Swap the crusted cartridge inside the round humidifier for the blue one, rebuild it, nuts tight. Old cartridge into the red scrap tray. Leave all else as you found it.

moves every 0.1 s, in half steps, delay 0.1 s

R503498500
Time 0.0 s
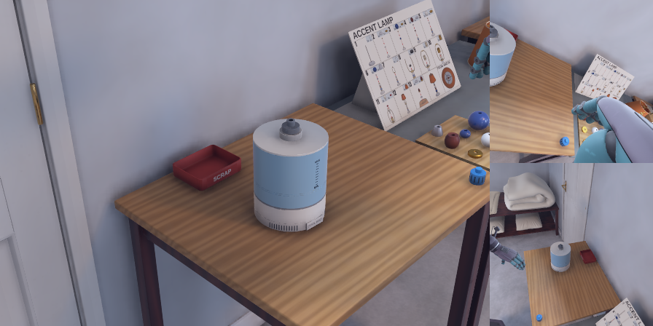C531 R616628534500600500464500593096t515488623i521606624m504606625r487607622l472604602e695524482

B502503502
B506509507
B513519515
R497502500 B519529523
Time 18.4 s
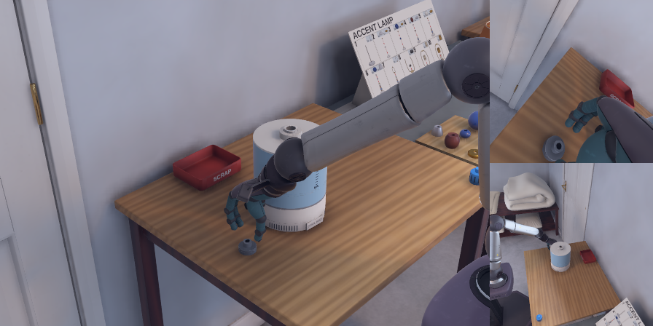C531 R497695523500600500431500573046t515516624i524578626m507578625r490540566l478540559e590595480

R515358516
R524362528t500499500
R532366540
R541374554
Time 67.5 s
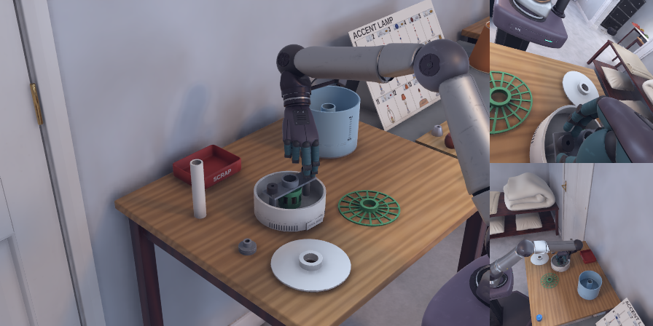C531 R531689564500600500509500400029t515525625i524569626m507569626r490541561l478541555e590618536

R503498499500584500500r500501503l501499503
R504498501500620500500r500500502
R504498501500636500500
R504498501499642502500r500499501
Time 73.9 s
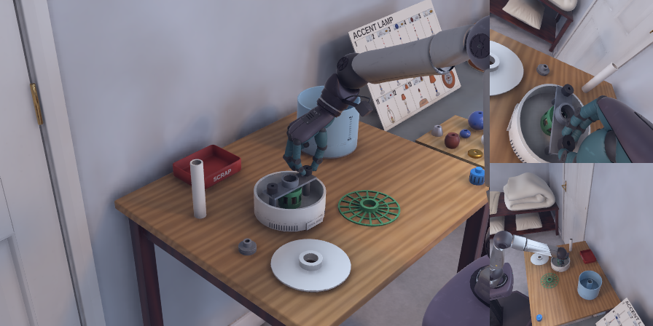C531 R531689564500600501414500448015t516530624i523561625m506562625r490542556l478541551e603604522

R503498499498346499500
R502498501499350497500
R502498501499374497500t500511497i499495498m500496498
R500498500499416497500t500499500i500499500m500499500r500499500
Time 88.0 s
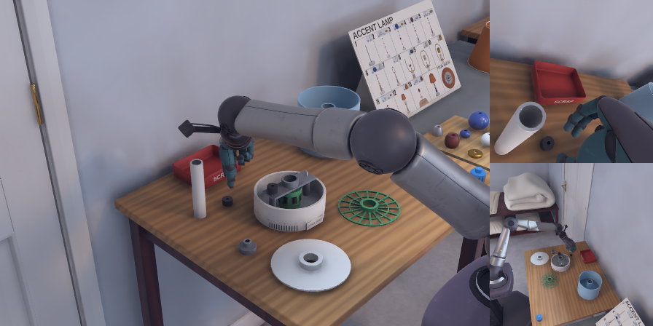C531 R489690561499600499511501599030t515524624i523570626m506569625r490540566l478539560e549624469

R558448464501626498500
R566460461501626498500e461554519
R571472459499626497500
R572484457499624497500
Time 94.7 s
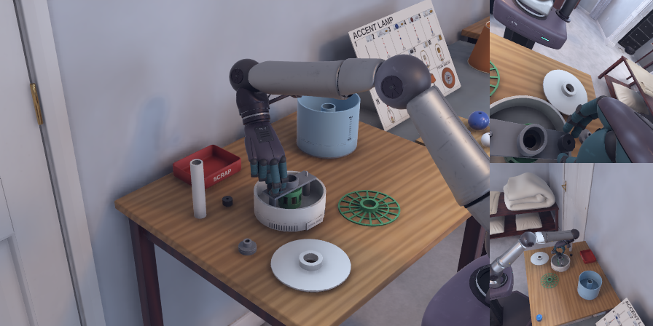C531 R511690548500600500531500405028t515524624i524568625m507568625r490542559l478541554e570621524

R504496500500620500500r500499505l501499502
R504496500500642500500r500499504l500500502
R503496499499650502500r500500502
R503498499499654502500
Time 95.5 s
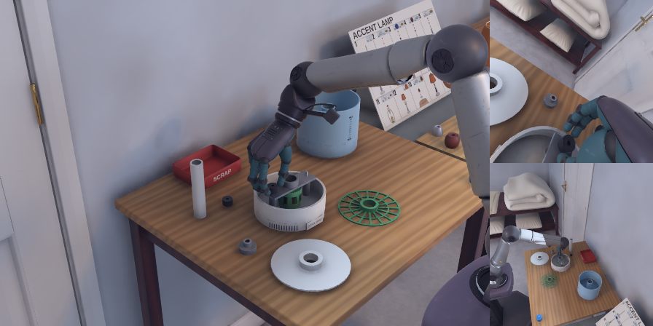C531 R511690547501600500415501447029t515524624i524569625m507568625r490540566l478539559e589601509

R504496500501638503500
R503496499501618503500e515476409
R501496498501602503500
R499496497502592501500
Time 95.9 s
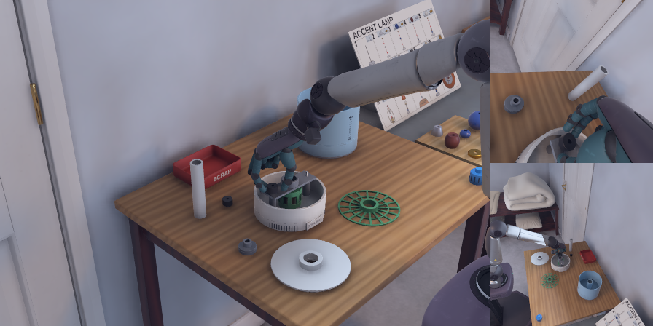C531 R512690547501600499404501528029t515524624i524569625m507568625r490540566l479539560e595594490

R499498497502588501500
R498496499502588501500
R500496500504588501500
R499496502504598500500e418534390
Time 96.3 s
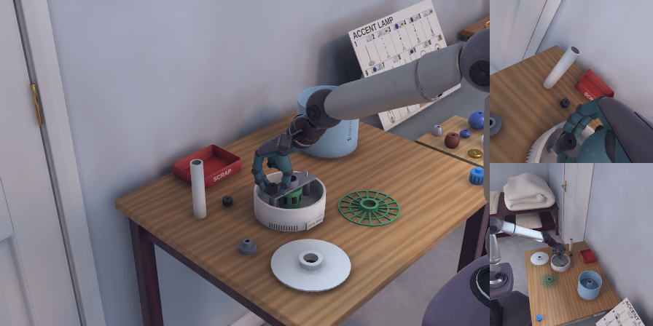C531 R511690547501600498428502569029t515524624i524569625m507568625r490540566l479539560e590595479

R499496502504616500500
R499494502504634500500
R497490501504646500500
R498490499504650500500
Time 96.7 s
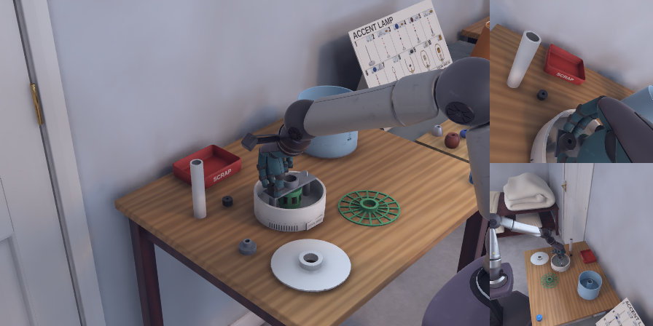C531 R511691548500600498482502598029t515524624i524569625m507568625r490540566l479539560e572605460

R500494500503652499500
R501498498501654498500
R501500498501654498500
R501500498499654497500
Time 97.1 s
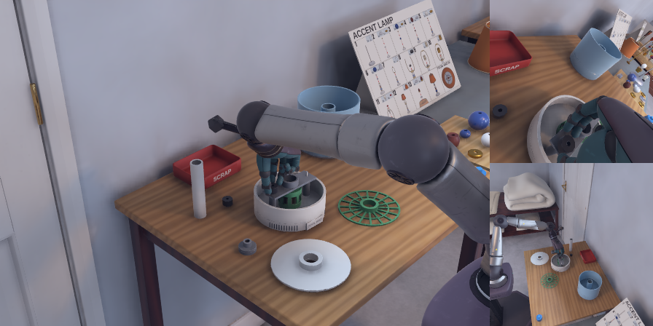C531 R511690548499600500552501586029t515524624i524569625m507568625r490540566l479539560e556619457

R503500499499650497500
R504500500499626497500t500505500i500495500m500496500
R504500500497584497500
R503500497496544499500i500495500m500496500
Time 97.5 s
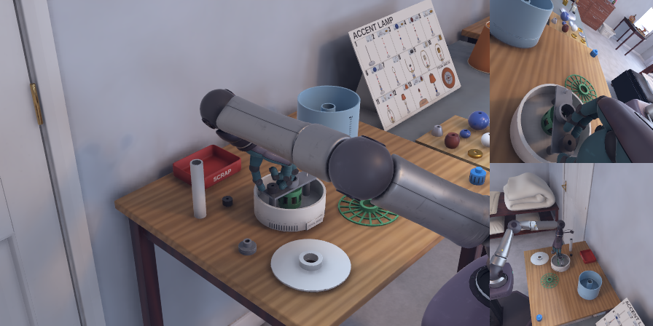C531 R510690548499600501598501522027t515525624i524568625m507567625r490540566l479539560e542633471

R503498497t500504500i500495500m500495500
Rt500501500i500495500m499500500
Rt500502499i499499499m500499499
R502500501500500500500t501511497i499496498m500495498r500500498l500501498
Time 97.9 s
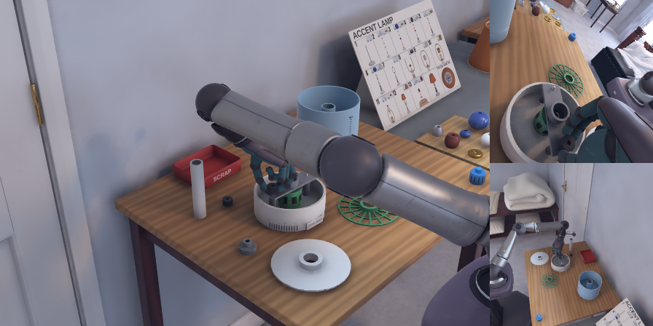C531 R511690548500600500600500503019t515528625i524562626m506564625r490540566l479539560e540636477

Rt502516495i499494497m500493497r500500497l501500497
R503498499500492500500t501514496i499493498l501500497
R503498499500454500500r500500497l501500497e511486455
R503498499500408500500r500500497
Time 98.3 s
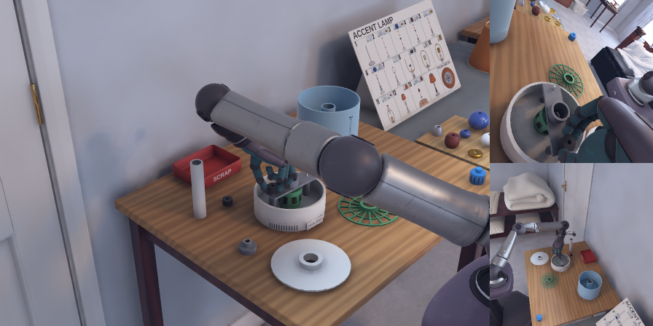C531 R511690548500600500600500505017t515530624i524562625m506563624r490540563l479539557e541635475

R503496499502372501500l500500498
R503496499502354501500t501515496i499492498m500493498r500500497l500500498
R503496499502348501500t501518494m500492497l500501498
R503498499503346499500t501520494i498491497m499491497r500501497l500501498
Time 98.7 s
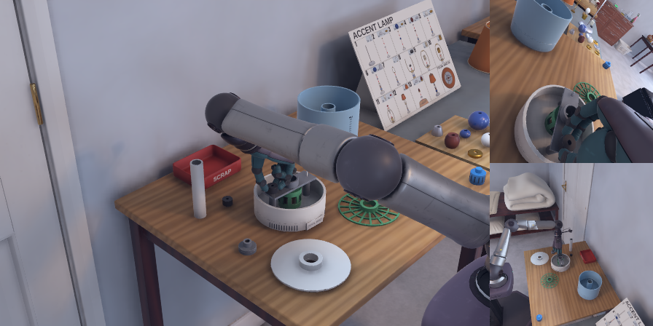C531 R511690548499600499577501564016t515530624i524561625m506563625r490540560l479539554e551624460

R503498499503346499500l500501498
R503498499503346499500t502521493i498491497m499490496r500501498
R503500499502348501500r500501499l500501499
R503500499502352501500
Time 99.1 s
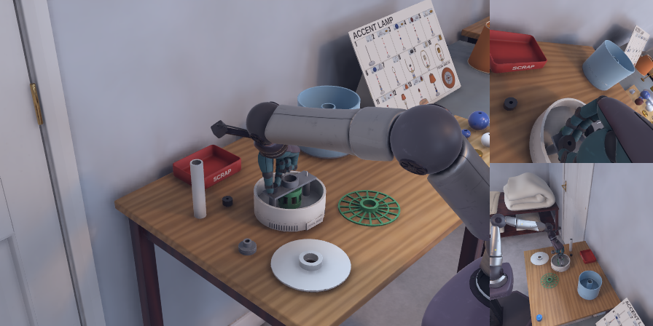C531 R511690548500600499515501599016t515530624i523561625m505562625r490541557l478541552e565610457

R503498499501368503500
R503498499503386503500t501521493m500492497r499501499l500501499
R504498500503402503500
R504498500503410503500
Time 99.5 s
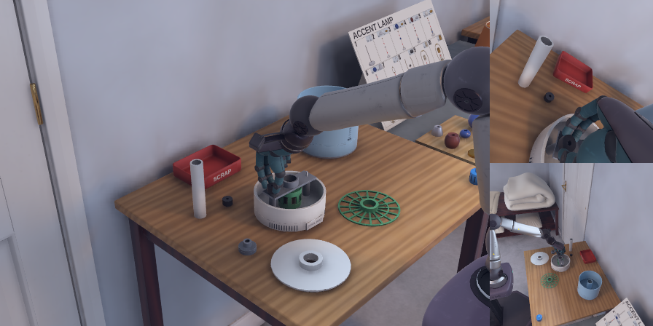C531 R511690547501600499438502579016t516530624i523561625m505562624r490542556l478542551e589595478

R504498501501412503500
R504498501501412503500
R504498501499408502500e516506570
R502498501499398502500t499521493r500501500
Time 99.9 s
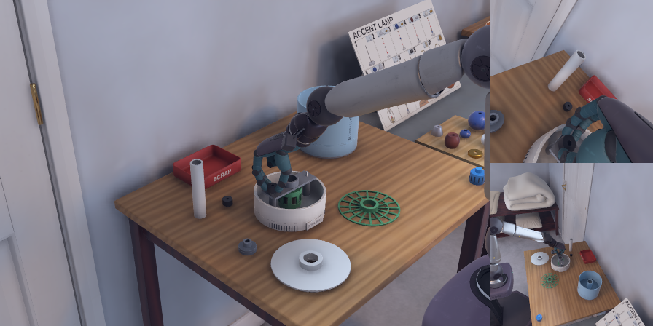C531 R511690547501600500412501547016t516531624i523561625m505562625r490542556l478542551e595594488

R502498501499384502500
R501498503499370504500
R501498503497358503500
R501498503497350503500
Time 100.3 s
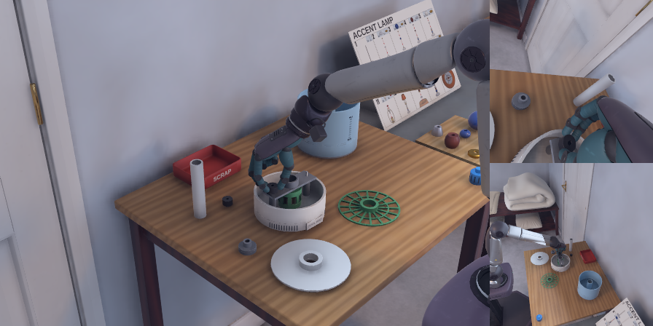C531 R511690547502600501401502490016t515531624i523561625m505562625r490543556l478542551e594597499

R501498503497348503500
R501498503497346501500
R501498503497346501500e419586583
R501498503498348499500
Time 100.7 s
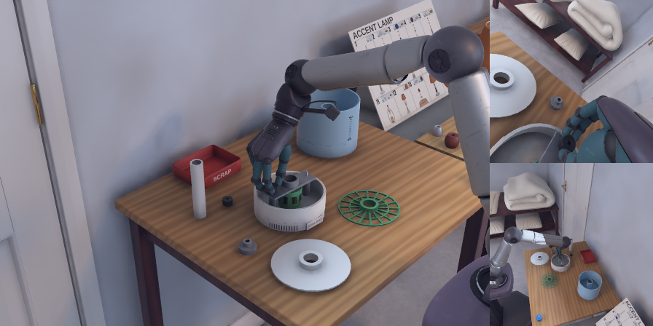C531 R511690547500600501439501421016t515530624i523561625m506562625r490543556l478542551e586606516

R499498502498350499500t500520493
R499498502498378499500t500510498i500496499m500496499
R500498500498420499500t500499500i500501500m500500499
R500498500498460499500t500497500i500502500m500502500
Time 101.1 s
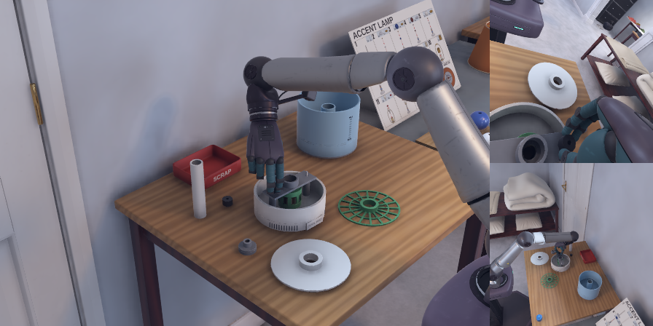C531 R511690548499600501520501402017t515530624i524562625m506563625r490543556l478542551e572620525

Rt499496500i499504500m500504500
Rt499496500m500504500
hold
Ri500502500r500499502l501498503
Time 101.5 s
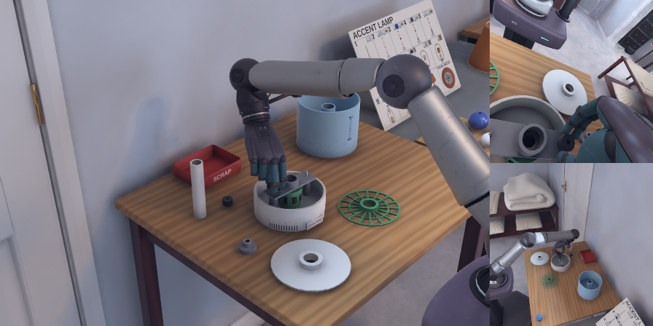C531 R511690548500600500531500405025t515526624i523566625m506567625r490543556l478542551e570621525

Rm500501500r500498506l500499503
R503498499500510500500i501502500r500500505l501497504
R504498500500548500500r500499503l501499505
R504498500500592500500m501501500r500500502l500500503
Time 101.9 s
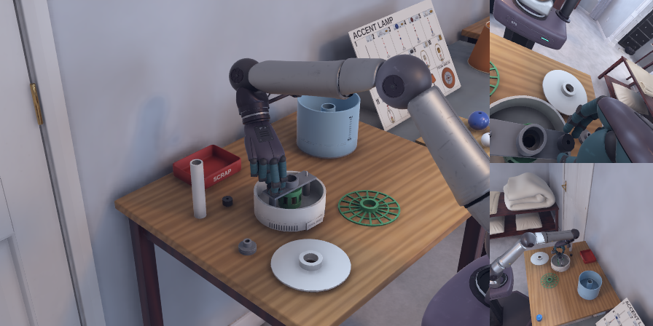C531 R511690548500600500531500405028t515525624i523568625m506568625r490541561l478540554e570621525

R506498500500626500500r500500502l500500503e568434472
R504498500500640500500r500500502
R504498500499646502500r500500502
R504496500499648502500r500500502l501500501
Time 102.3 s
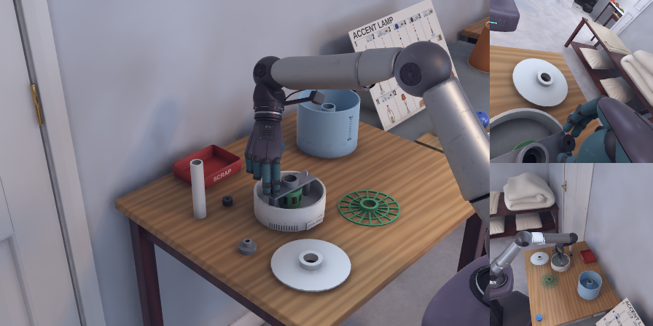C531 R511690547501600501467501406029t515525624i524568625m507569625r490541564l478539558e582610519

R504496500499648502500r500500502
R503496499499648502500l500500501
R503498499499648502500r500499501
R503498499501646503500
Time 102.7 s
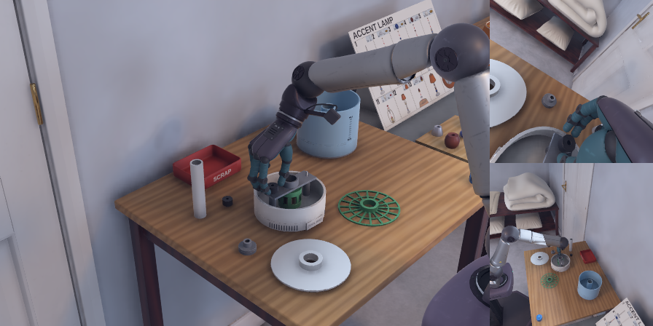C531 R511690547501600500414501449029t515525625i524568625m507569625r490541566l479539559e590601509

R503498499501630503500
R503498499502614501500
R502496501502600501500
R500496500502592501500
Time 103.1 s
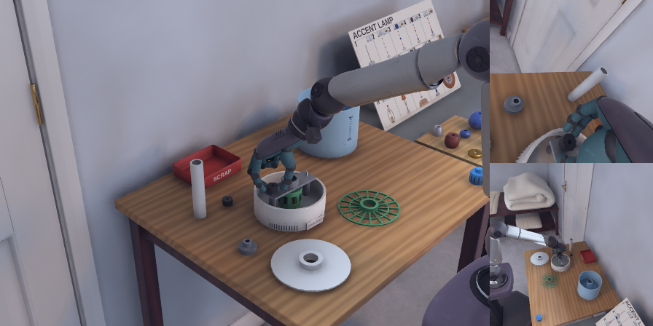C531 R511690547501600499402501520029t515525625i524568625m507569625r490540566l478539559e596595494

R499496497504588501500e470498420
R499496497504588501500
R499498497502592501500
R498496499502598501500
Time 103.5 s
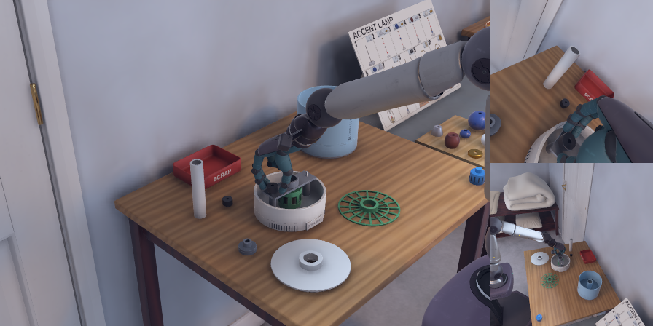C531 R511690547501600499427501569029t515525625i524568625m507569625r490540566l478539559e591595479

R499494502504608501500e406546387
R499492502504620500500
R499492502504632500500
R500492500503642499500
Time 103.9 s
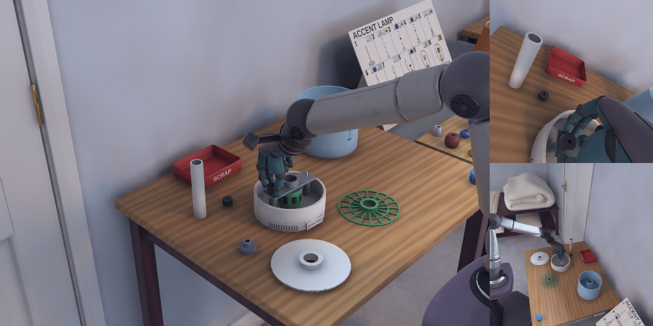C531 R511690547500600498469502595029t515525625i524568625m507569625r490540566l478539559e580600467

R500494500503646499500
R500496500503646499500
R500498500501638496500t500505500i500495500m500496500
R501500498499604497500t500506500
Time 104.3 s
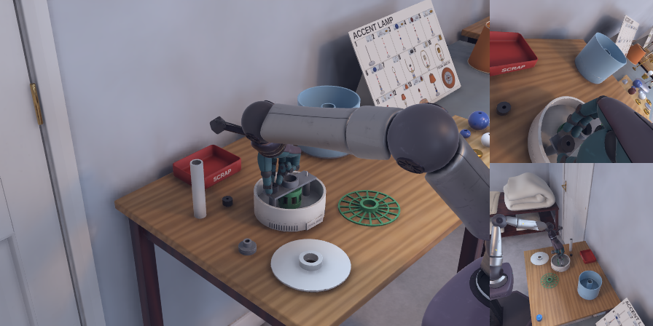C531 R511689548498600500553501585029t515525625i524568625m507569625r490540566l478539559e555619459

R501502496499564497500i500494500m500496500
R503500497t500505500i500494500m500496500
Rt501500500i500494500m499500500
Rt501504499i499498499m500499499
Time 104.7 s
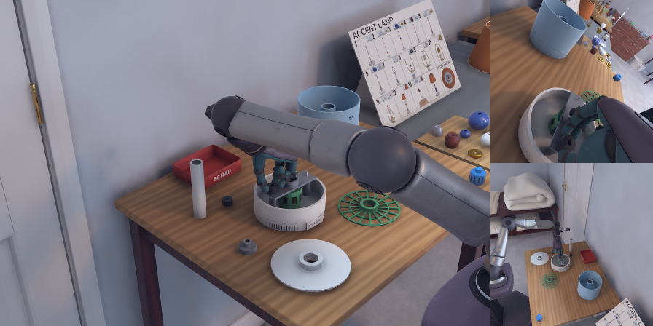C531 R511689548500600501580500560018t515530625i524562626m507565625r490540566l478539559e549625463

Rt501512496i498495498m500495498r500500498l501500498
Rt501517495i498493497m500493498r500500497
Rt501513496i499493498m499494498r500500497l501500497
R503498499500482500500t501514496i499492498m499493498r500500497
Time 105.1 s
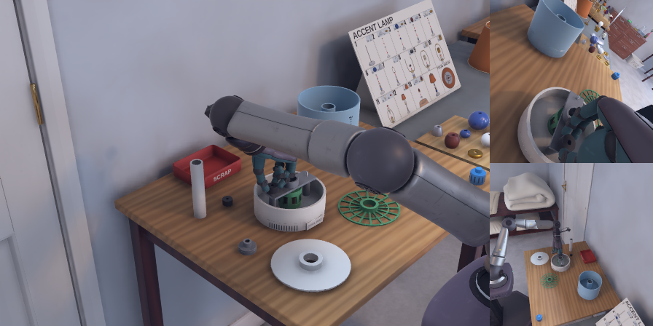C531 R511690548500600500580500560016t515531624i524561626m506564625r490540564l479539558e549625463

R503498499500442500500i498492497r500500497l501500498
R503498499500400500500t502515495r500500497l501500498
R503498499500372500500t501515495r500500497l500500498
R503498497500360500500t501517494i499491497m500493497l500500498
